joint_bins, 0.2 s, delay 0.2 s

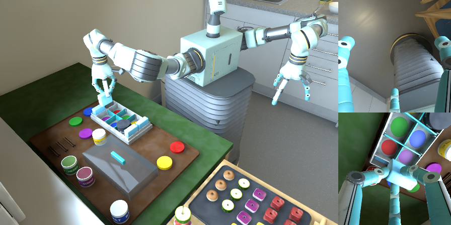R joints 134 51 42 116 28 108 50, -92 -554 923, 0 -1 -100, 14 -99 1, 24, tips 0 -19 146, 18 10 147, -18 11 146. L joints 115 11 -89 88 -106 119 -51, 452 -12 946, 0 0 -100, 0 -100 0, 142, tips 0 82 147, 71 -41 147, -71 -41 147. Torso joints 162. Base. Camera 800 -913 1547, -60 48 -63, 64 77 -2

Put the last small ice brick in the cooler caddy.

125 135 135 135 141 121 122 17 128 128 128 128 128 128 128 128 128 128 128 128 128 128 128 128 255 128 128 128 128 128 128 128 128 128 128 128 128 128
